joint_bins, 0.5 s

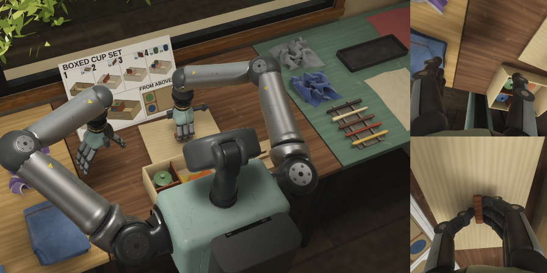R joints 109 16 -127 83 -61 23 -20, 593 -127 33, -2 1 -100, -100 6 2, 12, tips 0 -15 144, 23 14 146, 0 14 146, -23 14 146. L joints 134 37 -123 115 -71 29 -93, 482 199 196, 1 -1 -100, 23 -97 1, 126, tips 0 76 145, 23 -74 147, 0 -74 147, -23 -74 147. Torso joints 612. Base. Camera -525 382 1554, 55 -30 -78, -42 -91 5

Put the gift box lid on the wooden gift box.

132 129 130 129 125 130 128 0 128 133 126 128 125 127 128 125 127 128 125 127 128 128 128 128 128 128 128 255 128 128 128 128 128 128 128 128 128 128 128 128 128 128 128 128
